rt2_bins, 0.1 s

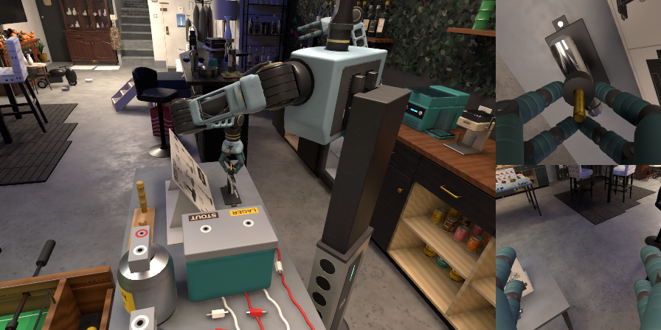R 433 -399 638, 83 44 -35, 45 -89 -7, 112, tips 19 -66 131, 19 66 131, -19 66 131, -19 -66 131. L 398 61 135, 0 0 -100, 85 52 0, 23, tips 19 20 131, 19 -19 131, -19 -7 127, -19 7 127. Base. Camera -353 790 735, 59 -65 -49, -72 -69 4

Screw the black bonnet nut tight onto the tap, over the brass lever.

0 128 128 128 128 128 128 0 128 128 128 128 128 128 128 128 128 128 128 128 125 128 128 128 128 82 237 128 128 128 128 128 128 128 128 128 128 128 128 128 128 128
